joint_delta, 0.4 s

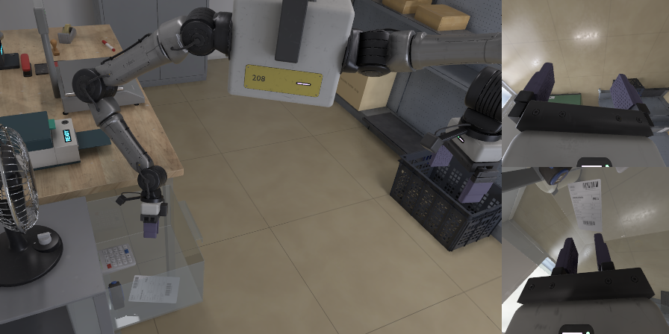R joints -2 62 -64 108 -8 -40 -12, 253 -343 175, 45 6 -89, -88 -11 -46, 30. L joints 129 55 -121 103 111 -87 147, 497 332 714, 0 0 -100, -96 -27 0, 94. Torso joints 563. Base. Camera 1136 -33 1169, -79 -2 -61, -10 99 9

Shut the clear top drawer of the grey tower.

R418493544635392325609494 L501500500500500499500500 B500500500
